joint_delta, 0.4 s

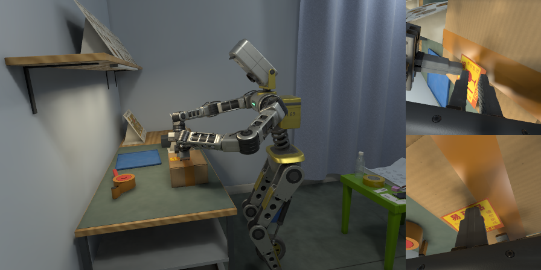R joints 80 1 -81 56 88 -72 148, 537 94 120, 4 38 -92, -100 10 -1, 0. L joints 60 53 -63 87 117 -61 -153, 508 165 137, 13 -78 -62, -10 61 -79, 16. Torso joints 407. Base. Camera 380 1483 556, 2 -97 -23, -100 0 -6

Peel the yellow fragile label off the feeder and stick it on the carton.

R497497498494501499497500 L498509506499506491493500 B500500500
